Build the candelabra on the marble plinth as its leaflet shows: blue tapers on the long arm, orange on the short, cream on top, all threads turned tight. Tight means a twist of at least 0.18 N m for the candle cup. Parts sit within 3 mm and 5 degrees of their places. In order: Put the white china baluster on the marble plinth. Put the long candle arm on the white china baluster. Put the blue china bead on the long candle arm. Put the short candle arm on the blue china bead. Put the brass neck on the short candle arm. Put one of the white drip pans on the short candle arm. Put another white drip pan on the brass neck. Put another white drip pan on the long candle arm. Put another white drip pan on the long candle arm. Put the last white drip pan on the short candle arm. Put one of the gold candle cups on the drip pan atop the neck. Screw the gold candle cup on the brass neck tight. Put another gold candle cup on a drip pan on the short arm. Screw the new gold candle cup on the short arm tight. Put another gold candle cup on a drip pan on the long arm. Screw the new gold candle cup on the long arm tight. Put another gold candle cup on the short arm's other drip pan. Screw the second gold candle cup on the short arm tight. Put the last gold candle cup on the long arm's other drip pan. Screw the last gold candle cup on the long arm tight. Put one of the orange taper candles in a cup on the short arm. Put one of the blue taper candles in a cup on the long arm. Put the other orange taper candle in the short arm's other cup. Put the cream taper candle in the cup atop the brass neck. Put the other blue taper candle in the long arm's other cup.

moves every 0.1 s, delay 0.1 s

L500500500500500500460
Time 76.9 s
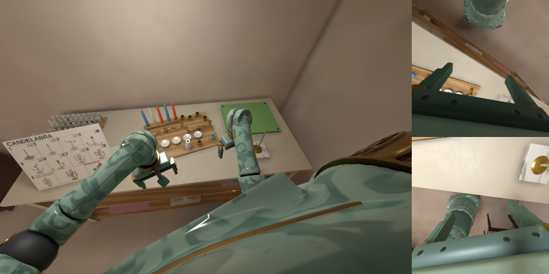C553 R530653343501600499588500547110e539613273 L457635303500600501412500452110e413593247 E472553

R504501498500498500500 L496496496499498500460
R510503495500495500500 L489491490498495499460
R516504494500490500500 L481486484497492498475
R520505494500486500500 L475483478496489497500
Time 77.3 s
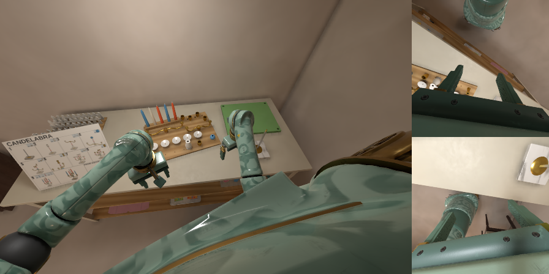C553 R533654342501600499585500552110e541613272 L454633300501600499415500448057e410592246 E472553

R521505495500484500500 L471482475495486497500
R521504496500484500500 L469482474494484496500e466484479
R520502497500484500500 L470482474494483495500e469485476
R519500499500484500500 L472483475494483495500e471484475
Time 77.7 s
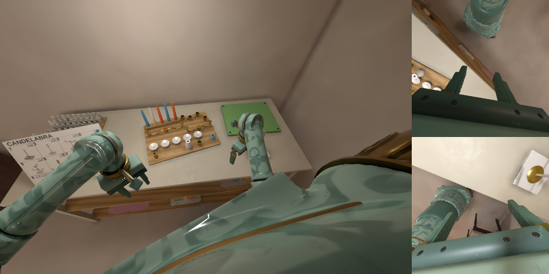C553 R543656340501600499568500573110e551614270 L440624288508599493430501429055e393584236 E472553

R520499501500484500500 L474483477494483494500e474483474
R522497503500484500500 L476484479495483494500e477484473
R521496503500487500500 L476485479495483494500e479484471
R518495503500490500500 L476485479495483494500e481484469
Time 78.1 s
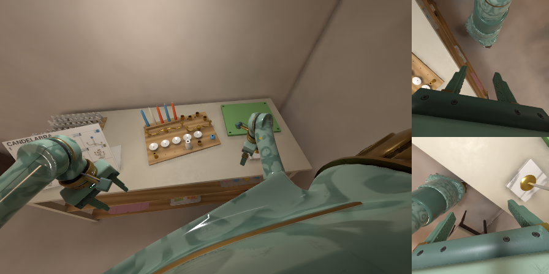C553 R552655341501600499550500587110e561614271 L430617279520598489450501413055e383577223 E472553

R512496502501494500500 L475484479496483493500e482483466
L474483479497483493500e484482463
R500499500500499500500 L472482478497483493500e486479460
L470481476498484493500e488475458
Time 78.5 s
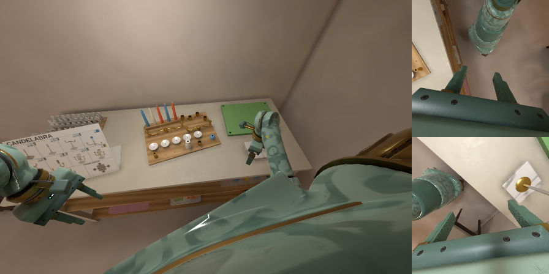C553 R555654342500600500545500589110e564614272 L418610270532594492474500403055e376569207 E472553

L472482477498486494500e490474459
L475483480499488495500e494475465
L479486484499490496500
L483489488499493497500
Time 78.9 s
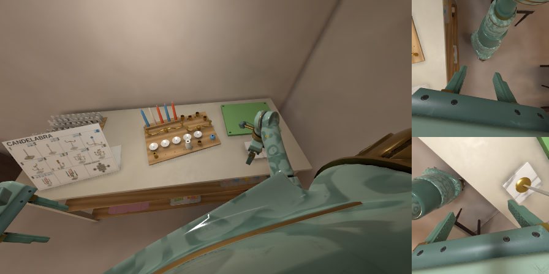C553 R555654342500600500545500590110e564614272 L408603262540592497491501400055e373561194 E472553

L490493492499496498500
L496497497
hold
hold
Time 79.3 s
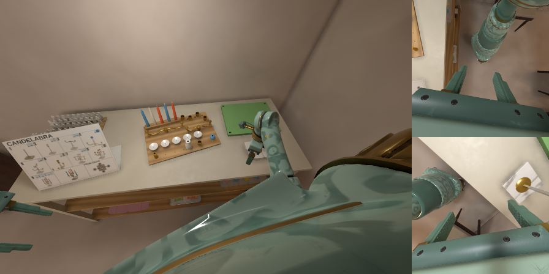C553 R555654342500600500545500590110e564613272 L405601259542591499497500400055e373555188 E472553

hold
B501500498
B502499492
B503499483
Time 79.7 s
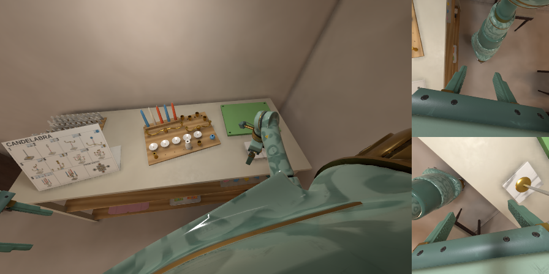C553 R555654342500600500545500590110e564614272 L405601259542591498496500400055e373555188 E472553

B505498475
B508497467
B510497459
B511496452
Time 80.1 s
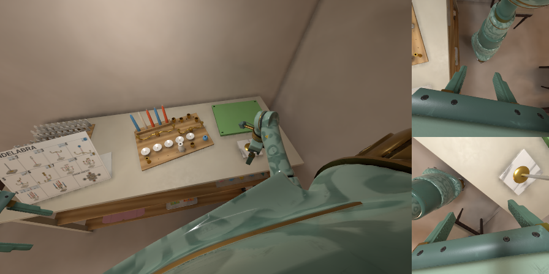C553 R555654342500600500545500590110e563614272 L405601259542591498496500400055e373555186 E472553

L500500500 B512495445
R501500500 B513495439
B515495433
B516494429
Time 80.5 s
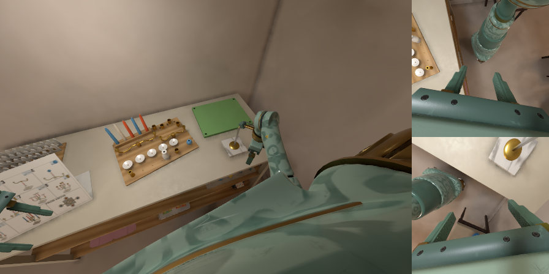C553 R555654342500600500545500589110e564613272 L405601259542591498496500400055e372555188 E472553

B517493425
B518493421
B518493419
B518493418
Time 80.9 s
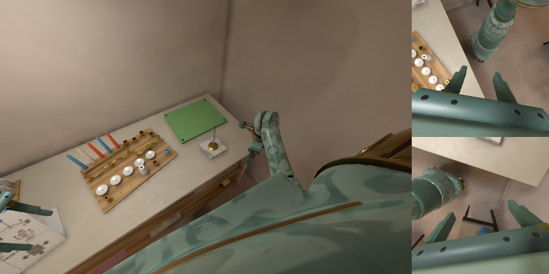C553 R555654342500600500545500589110e564613272 L405601259542591498496500400055e373555188 E472553

B518493417
B518493418
B518493419
B518493421
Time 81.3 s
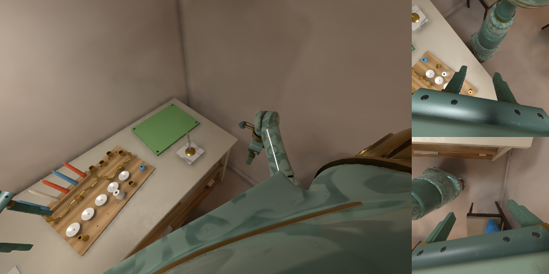C553 R555654342500600500545500590110e564613272 L405601259542591498496500400055e373555188 E472553

B517493424
B516494428
B515494432
B514495437
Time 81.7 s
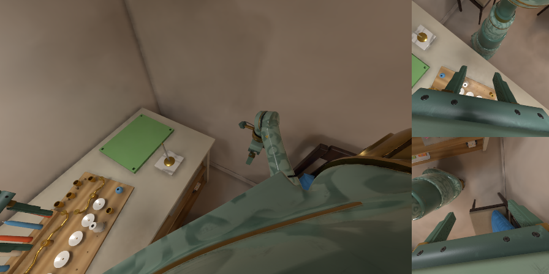C553 R555654342500600500545500590110e564613272 L405601259542591498496500400055e373555188 E472553

B513496444
B512496450
B510496457
B508497465
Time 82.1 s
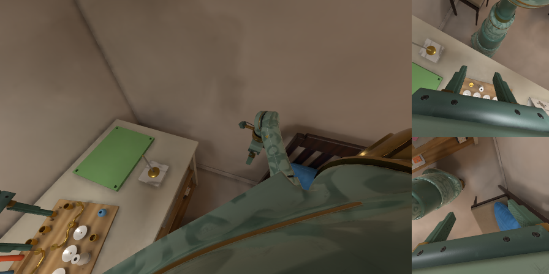C553 R555654342500600500545500590110e564613271 L405601259542591498496500400055e373555188 E472553

B506498473
B504499481
B502499489
hold
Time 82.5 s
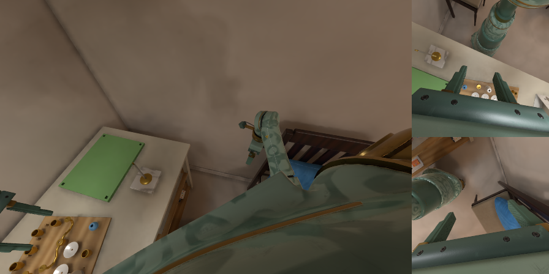C553 R555654342500600500545500590110e564613272 L405601259542591498496500400055e373555188 E472553

hold
hold
hold
hold
R500502500 L500502500
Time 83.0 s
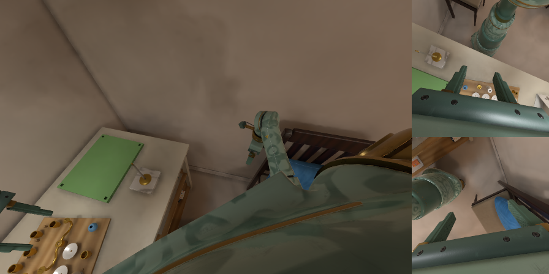C553 R555654342500600500545500590110e564613272 L405601259542591498496500400055e373555188 E472553

R500506500e500506500 L500506500e499502500
R500510500e501512500 L500510500e498505500
R500514499e502516500 L500514500e498510500
R501518500e500519500 L501518500e499514500
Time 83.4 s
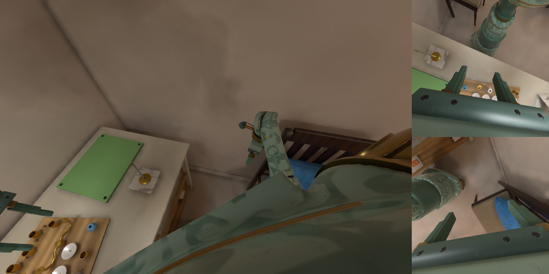C553 R555654342500600500545500589110e564614272 L405601259542591498497500400055e372554188 E472553

R500523500e498521500 L500522500e499518500
R500526500e496522499 L500526500e499519500
R500524500e497521499 L500525500e499519500
R500521500e499521500 L500521499e499518500
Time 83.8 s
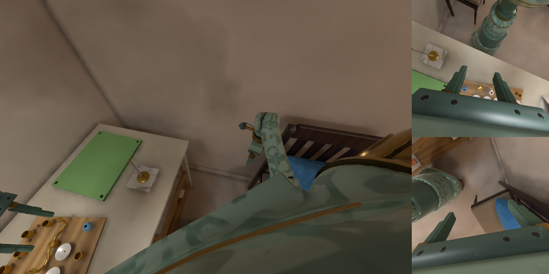C553 R556656341500600500545500590110e563615271 L405603258542591498496500400055e372554187 E472553

R500521500e499521500 L500521499e499519500
R500520499e500521500 L501520500e499519501
R500520499e500521500 L501520500e499519501
R501521500e500521500 L500521500e499519500
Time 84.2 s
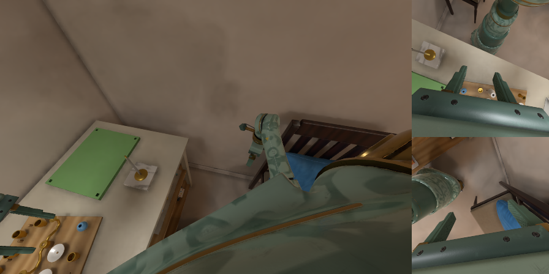C553 R556656340500600500545500590110e563614270 L405603257542591498496500400055e372552187 E472553

R500521500e500521501 L500520500e499519500
R500521500e500521500 L500520500e499519501
R501520500e501521500 L500520500e499519501
R501521499e500521500 L500521500e499519501
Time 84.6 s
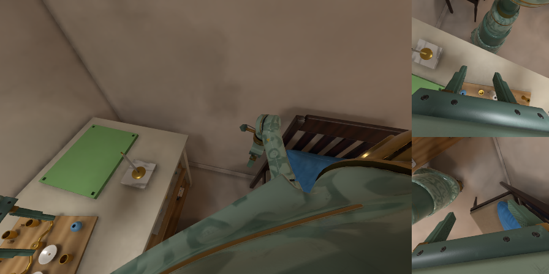C553 R557656339500600500545500590110e564614269 L406603256542591498496500400055e372551186 E472553

R500520499e500521501 L500520499e499518501
R500520500e500521501 L500520499e499519500
R500521500e499521501 L500521500e499519501
R500520500e500521501 L500520500e498519501
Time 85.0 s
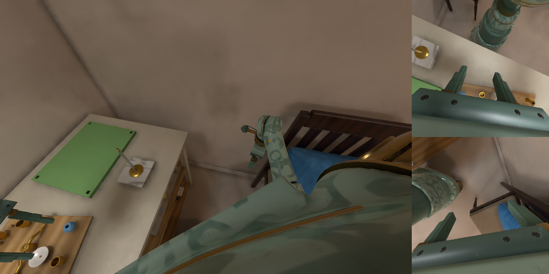C553 R558656337501600500545500590110e565615267 L407603255542591498496500400055e372551184 E472553

R500521500e500521501 L500521500e498519501
R500521500e500521501 L500521500e498519501
R500520500e500521501 L500520500e498518501
R500520500e500521501 L500520500e498518501
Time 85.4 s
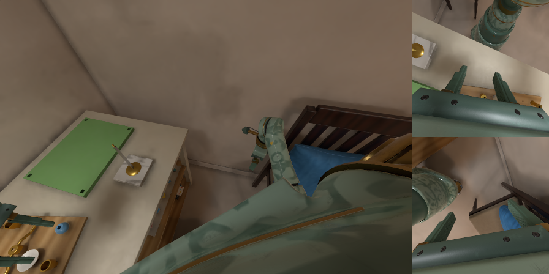C553 R558656336500600500545500590110e566615265 L408603253542591498496500400055e373550182 E472553

R500522499e499521500 L501521499e498519501
R500521499e499521500 L501521499e498519501
R500520500e500521501 L500520499e498518501
R500519500e501521501 L500518500e498517501
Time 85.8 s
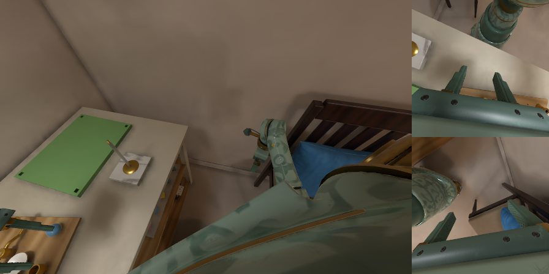C553 R560655333500600500545500590110e567615263 L409603250542591498496500400055e373549180 E472553

R500516500e504520502 L500516500e498517501
R500512500e505517502 L500512500e498514500
R500507500e503511501 L500507499e499508500
hold
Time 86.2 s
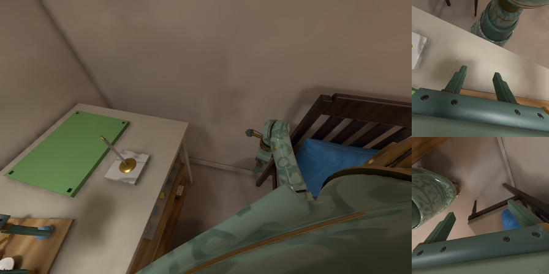C553 R561654331501600500545500589110e569614261 L410601248542591498496500400055e374546178 E472553

L501501500
hold
R500501500
hold
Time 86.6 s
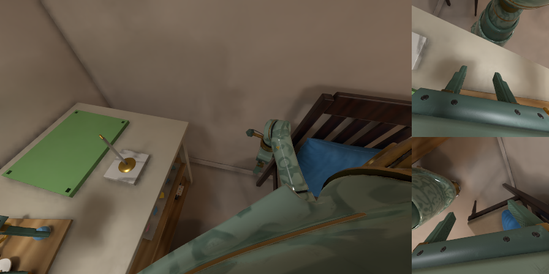C553 R561653331500600500545500590110e570614261 L411600248542591498496500400055e374546178 E472553

E501500
E513498
E537494
E569490
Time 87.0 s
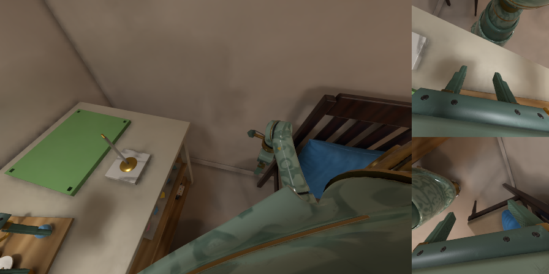C553 R564653329500600500547500588110e570614259 L411601250542591497494500400055e373546181 E474553

E600485
E627481
E645478
E654476
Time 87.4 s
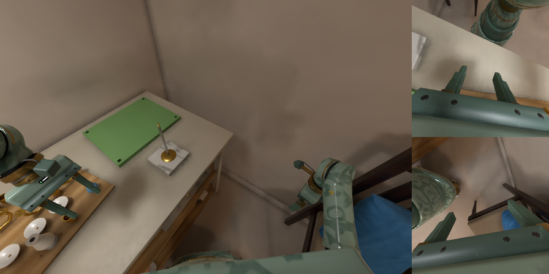C549 R599655292500600499580500560110e576615226 L428602285537591480452500412055e364547239 E499549

E652477
E640479
E618482
E588486
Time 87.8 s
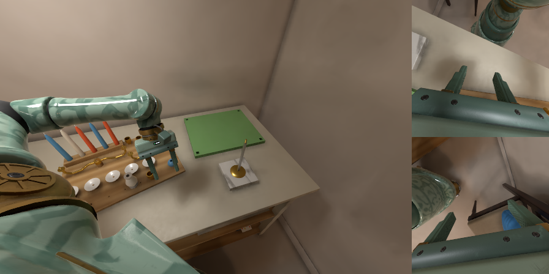C543 R617657220500600499600500500110e558617181 L476604317517591461409500459055e397549319 E536543

E554492
hold
hold
hold
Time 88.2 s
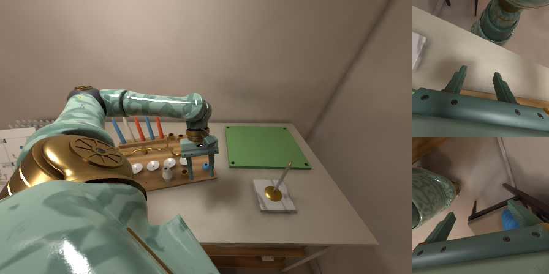C541 R612658191500600499597500476110e545618168 L498605320508591458402500482055e421550341 E550541

hold
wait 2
L492494505500497500500
L483488511500493500500
L474485516500488500500
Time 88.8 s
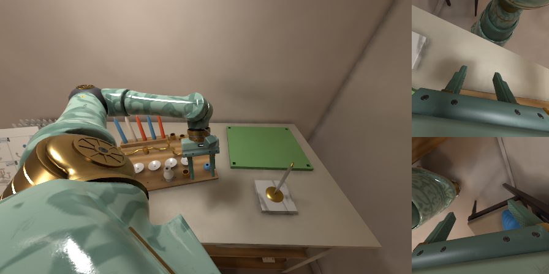C541 R611658191500600499597500475110e544618168 L496603322509591458402500479055e418544339 E550541

L469485520500485500500
L467487521500482500500
L466491522500481500500
L465494523500481500500e481469470
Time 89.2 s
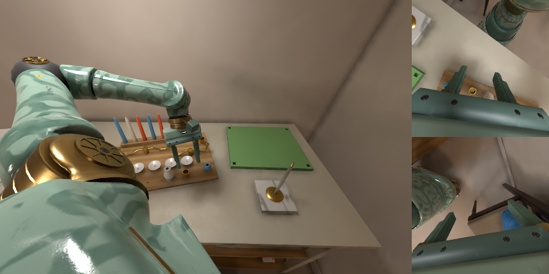C541 R611658191500600500597500475110e545618168 L483597330518590462410500456055e406524327 E550541

L465497523500482500500e483478472
L466501522500484501500e487484477
L469504520501487501500
L475506515500492501500
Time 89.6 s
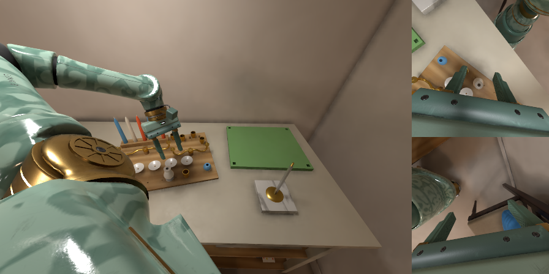C541 R611658191500600500597500475110e545618168 L468597340528590468424500435055e401516317 E550541

L482506510500496500500
L491504505
hold
L500500500
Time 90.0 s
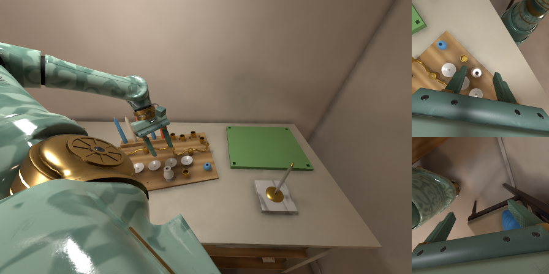C541 R611658191500600499597500475110e545618168 L461599344530590469428500431055e400516315 E550541

hold
hold
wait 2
L501499499
hold
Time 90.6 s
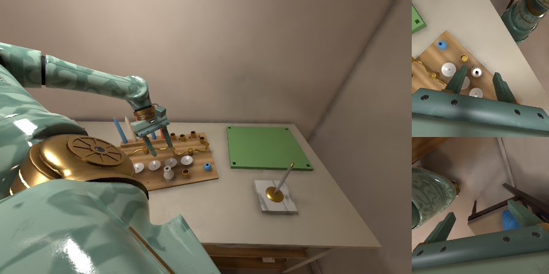C541 R611658191500600499597500475110e545618168 L462599344529591469428500431055e400516315 E550541

hold
hold
L499509500
L499519501
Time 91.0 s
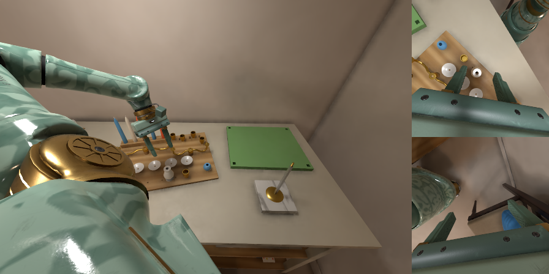C541 R611658191500600500597500475110e545618168 L462600344529591469428500431055e400516316 E550541

L499528501
L498533501500500501500
L498537500
L498539500
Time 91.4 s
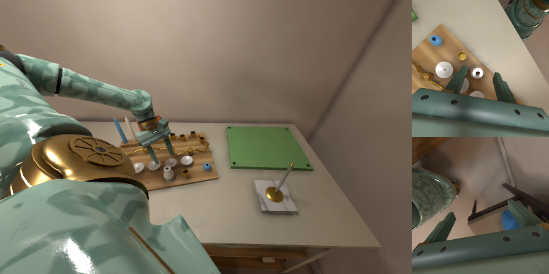C541 R611658191500600500597500475110e545618168 L461614344529590469428499431055e402522322 E550541

L498535501
L499530500
L500523500
L500517500
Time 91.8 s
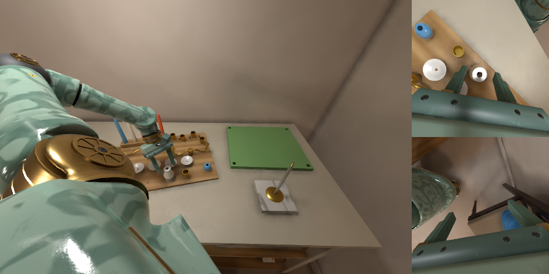C541 R611658191500600499597500475110e545618168 L461628344529590469428499431055e405529327 E550541

L500509500
hold
hold
hold
L500499500500500500468
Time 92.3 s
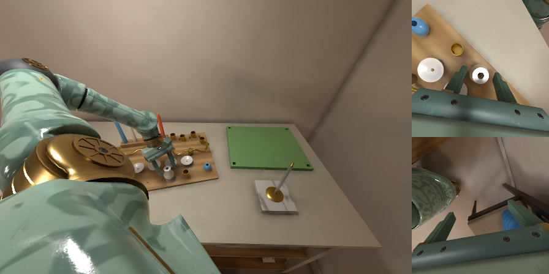C541 R611658191500600499597500475110e545618168 L461630344529591469428499431055e406530328 E550541

hold
hold
hold
L500494499
